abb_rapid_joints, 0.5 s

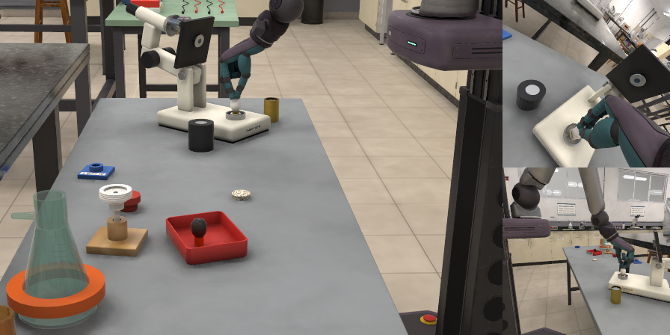R joints 51 50 18 119 16 -25 -28, 441 -244 98, 0 0 -100, 84 -54 0, 0, tips 15 42 124, 24 50 126, 6 49 124, -10 40 63, -21 39 57. Torso joints 776. Camera 786 1499 529, -20 -92 -33, -98 21 1
MoveAbsJ [51.4,49.7,17.9,119.3,15.9,-25.4,-28.0], vmax, fine, tool0;
g_MoveTo 0.0;
Set_thumb [15.3,42.4,123.8];
Set_index [23.7,50.1,125.6];
Set_middle [6.3,49.1,124.4];
Set_ring [-9.8,40.0,62.7];
Set_little [-20.8,39.2,56.6];
Set_torso [776.0];

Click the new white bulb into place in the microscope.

MoveAbsJ [52.1,53.1,18.6,118.5,15.2,-27.8,-28.7], vmax, fine, tool0;
Set_thumb [17.2,60.8,115.7];
Set_index [21.3,40.7,121.1];
Set_middle [5.1,41.4,120.2];
Set_ring [-9.7,41.4,59.0];
Set_little [-21.2,40.9,53.3];
Set_torso [774.4];
